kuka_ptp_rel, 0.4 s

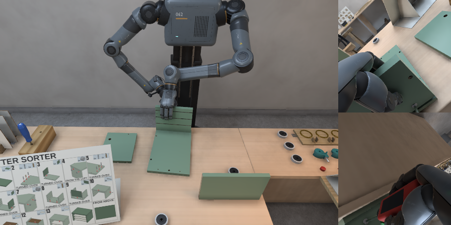R joints 2 55 -92 96 -99 -58 24, 258 -127 40, 100 -5 -1, 4 87 -50, 36, tips 12 21 123, 26 70 124, 6 76 124, -15 69 121. L joints 57 17 -98 102 14 -82 106, 414 -133 117, 2 -1 -100, -99 14 -2, 9, tips 16 -38 122, 25 -63 124, 6 -63 124, -14 -62 121. Torso joints 755. Base. Camera 1286 -112 830, -78 0 -62, -1 100 1

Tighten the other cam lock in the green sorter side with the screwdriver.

R: PTP_REL {A1 -3.00, A2 -0.23, A3 -1.31, A4 0.42, A5 -2.04, A6 -2.79, A7 -1.45}
R: GRIP(20.8)
L: PTP_REL {A1 0.05, A2 0.22, A3 0.15, A4 0.39, A5 0.07, A6 -0.17, A7 -0.09}
L: GRIP(0.0)
